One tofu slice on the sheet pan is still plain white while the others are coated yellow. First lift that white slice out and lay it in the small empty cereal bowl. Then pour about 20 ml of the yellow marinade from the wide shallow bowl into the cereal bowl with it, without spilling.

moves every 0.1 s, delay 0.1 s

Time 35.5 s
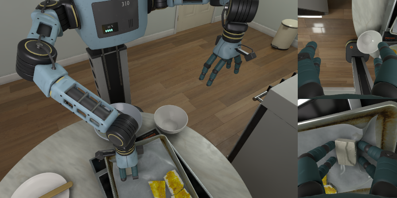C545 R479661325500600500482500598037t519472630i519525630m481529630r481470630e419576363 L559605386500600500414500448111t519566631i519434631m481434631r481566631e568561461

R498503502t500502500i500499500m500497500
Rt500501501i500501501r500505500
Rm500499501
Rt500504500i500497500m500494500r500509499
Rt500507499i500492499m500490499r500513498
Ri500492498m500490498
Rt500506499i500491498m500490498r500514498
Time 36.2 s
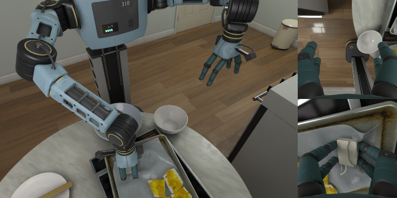C545 R479661325501600500483500598029t519477630i519523630m481525630r481472631e418576363 L559605386500600500414500448111t519566631i519434631m481434631r481566631e568561461

Rt500505499i500491498m500490498r500514497
Rt500505499m500490498
Rr500513497
Rt500505499i500493498m500490498r500513497
Ri500493498
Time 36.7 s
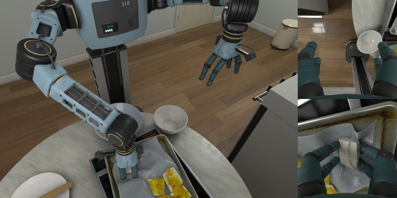C545 R479661325501600500482500598022t519481630i519519630m481522630r481477630e418576363 L559605386500600500414500448111t519566631i519434631m481434631r481566631e568561461

Rt500504499i500493498r500512497
Rt500503500m500491498r500511498
Rt500503500i500495499r500511498
Ri500495499m500492498
Rt500503499i500494499r500510498
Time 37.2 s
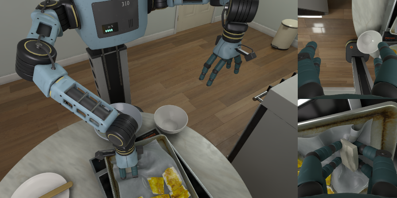C545 R479661325501600500482500598015t519484629i519516629m481517629r481481630e418576363 L559605386500600500414500448111t519566631i519434631m481434631r481566631e568561461

Rm500493499r500510498
Rt500503500
Rt500503500
Ri500494498m500494498
Rt500504499i500493498m500493498r500509497
hold
Ri500493498r500509497
Rr500509498
Rt500503499
Rt500503499
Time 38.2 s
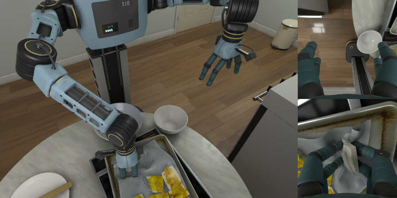C545 R479661325500600500482500598011t519487629i519514629m481513629r481486629e419576363 L559605386500600500414500448111t519566631i519434631m481434631r481566631e568561461

Rt500503499i500493498m500495498
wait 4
R499500501t500503500r500507498
R499497501t500501500i500496499m500497499r500505498
R499493501i500497500m500498500r500504499
R499490501i500498500m500499500r500503499
R499488502t500500501i500499500m500500501r500502500
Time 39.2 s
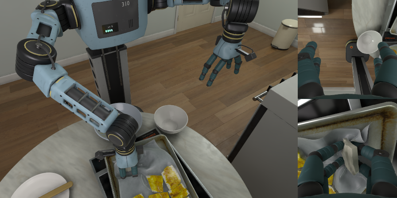C545 R479660325500600500482500598009t519488629i519513630m481513629r481487629e418575362 L559605386500600500414500448111t519566631i519434631m481434631r481566631e568561461

R499487502t500499501r500501500
R499486501i500499500
R499484501m500500501
R499482501m500499500
R499479501
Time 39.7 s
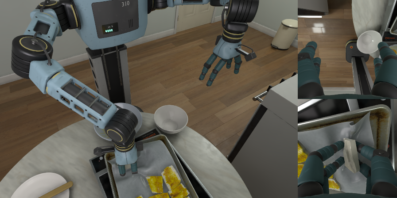C545 R479655325500600500482500598010t519487630i519513630m481513630r481488630e416572362 L559605386500600500414500448111t519566631i519434631m481434631r481566631e568561461

R499477501
R499477501
R500480501
R499484501e501491501
R499490501
